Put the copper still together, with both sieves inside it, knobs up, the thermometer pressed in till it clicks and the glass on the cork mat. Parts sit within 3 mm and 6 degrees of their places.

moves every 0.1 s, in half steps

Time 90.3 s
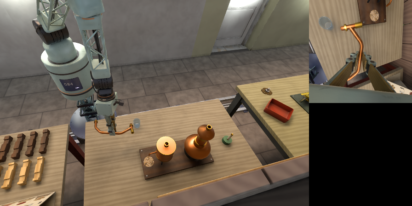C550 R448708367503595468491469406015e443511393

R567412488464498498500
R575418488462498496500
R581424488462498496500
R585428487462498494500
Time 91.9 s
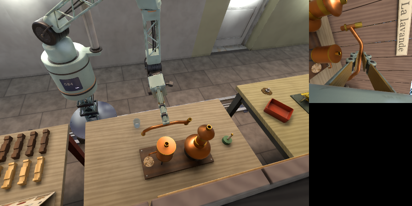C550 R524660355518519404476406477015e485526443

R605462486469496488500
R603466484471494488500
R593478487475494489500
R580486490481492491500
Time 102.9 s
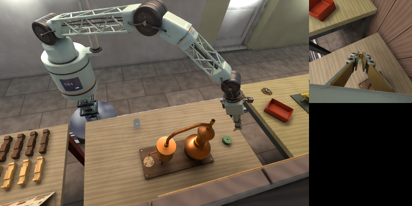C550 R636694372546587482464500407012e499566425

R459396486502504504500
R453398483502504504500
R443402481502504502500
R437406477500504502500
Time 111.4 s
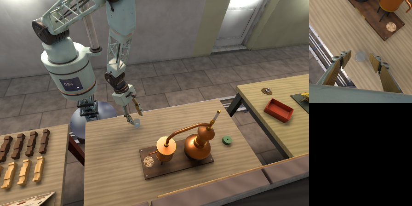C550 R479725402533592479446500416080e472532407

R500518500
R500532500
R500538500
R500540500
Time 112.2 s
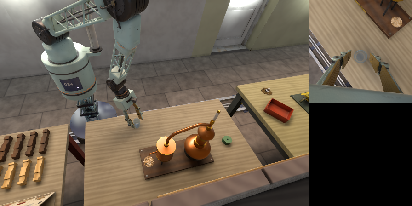C550 R479737402533592479446500416078e478545403

R498506500
hold
R500500500
hold
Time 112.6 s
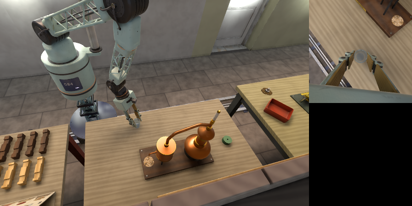C550 R479738402533592480446501416049e478546402

hold
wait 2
R500490500
R500478498
R501466486502502498500
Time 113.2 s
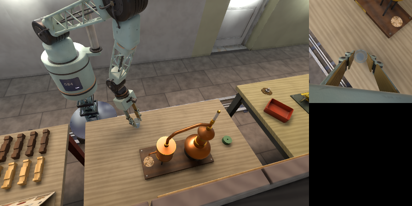C550 R479736402533592480446500416049e477544403

R502462468504504494500
R503464442508504492500
R504468420509504489500
R505474404511502489500
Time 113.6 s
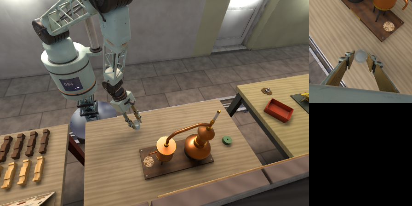C550 R480728391537591482444507417049e465535393

R504480398512500491500
R504486394508496494500
R504490394504492496500
R508492397502488498500
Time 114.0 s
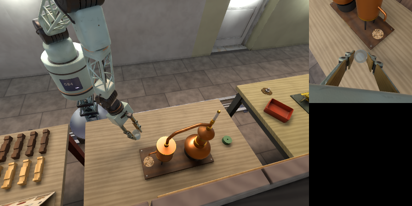C550 R480725369541591489447514417049e447531378

R516494397498484500500
R529500400494482502500
R539506406490480505500
R550512417486478507500
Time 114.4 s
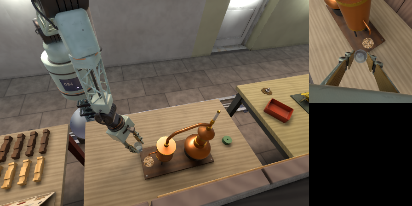C550 R484725351540591493456513411049e439532370

R560516429484480505500
R565518448486482505500
R560518465488484503500
R549514481490490503500
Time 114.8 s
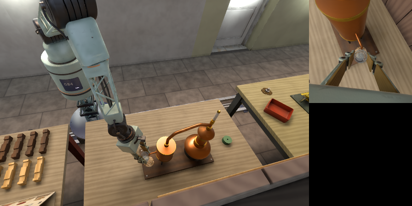C550 R496729337537593492470504405049e444538370

R534508490492494500500
R518502499
R508500500
R504498502500500498500
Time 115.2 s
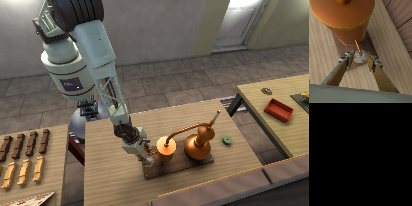C550 R501731335536593490474500403049e447540371

hold
hold
R500500500
R500504500
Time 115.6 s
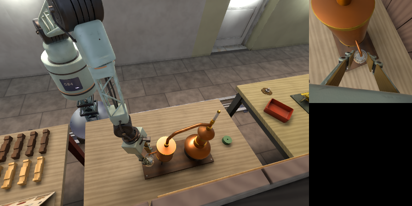C550 R502731335537592490474500403049e447540371

R500508500
R500508502
R500508500
R500506500
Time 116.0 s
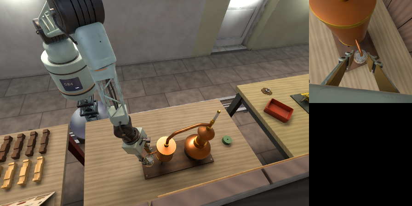C550 R502732335537592490474500403049e448542370

R500508500
hold
hold
hold
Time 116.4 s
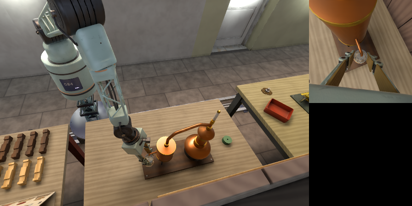C550 R502733335537592490474500403049e448542370

R500500500
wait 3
R500500500500500500516
hold
hold
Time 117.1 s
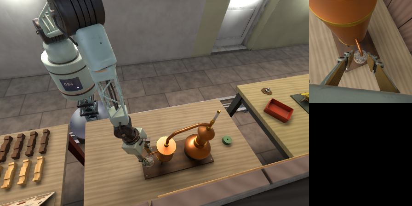C550 R502733335537592490474500403061e448542370

hold
R496498500
R488496503
R476488505
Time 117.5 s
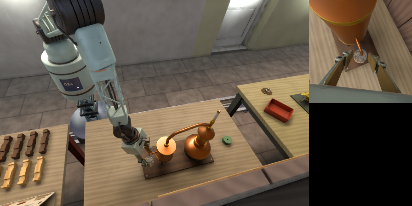C550 R501733335537592490474500403066e447542370

R458478510
R445464515
R439452515
R445444515
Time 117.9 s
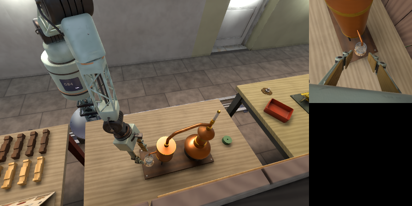C550 R492727337537592489474500403066e440533370

R453444515
R467448512
R480462509
R488476505
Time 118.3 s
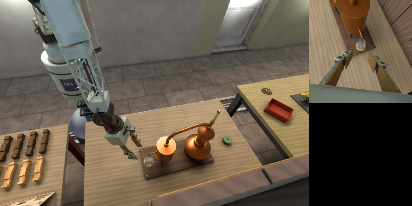C550 R483715340538592489474500403066e433523373

hold
hold
hold
R500500500500500500500
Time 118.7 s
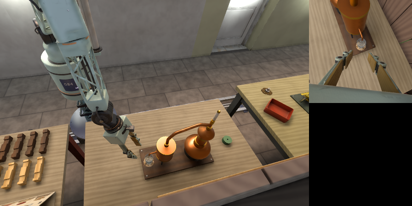C550 R482714340537592490474500403065e433522374

hold
hold
hold
hold
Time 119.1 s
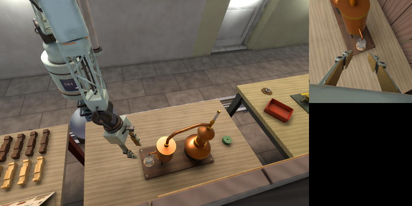C550 R482713340537592490474500403066e432522374

hold
hold
hold
hold
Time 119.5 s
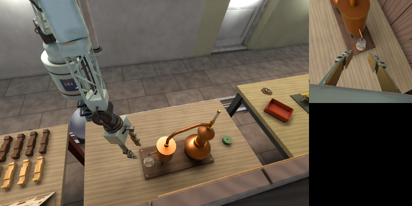C550 R482713340537592490474500403066e432522374

hold
hold
hold
hold
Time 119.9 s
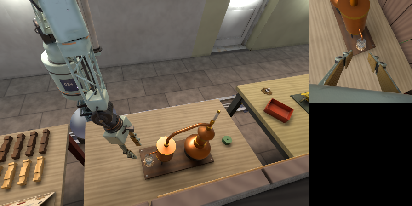C550 R482713340537592490474500403066e432522374

done
